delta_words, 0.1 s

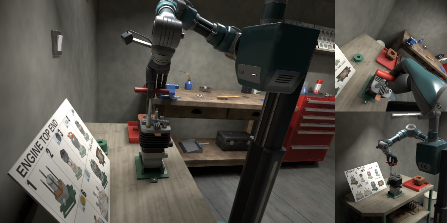R -42 150 637, -1 100 0, -17 0 99, 0, tips 19 40 123, 21 52 125, 4 57 126, -13 58 120, -28 72 109. Base. Camera 1265, 4 30 95, 99 -12 0

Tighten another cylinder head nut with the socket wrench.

R right 0 tipaway 0t498503499i500495498m500498499r500501501l501499500 B500500500
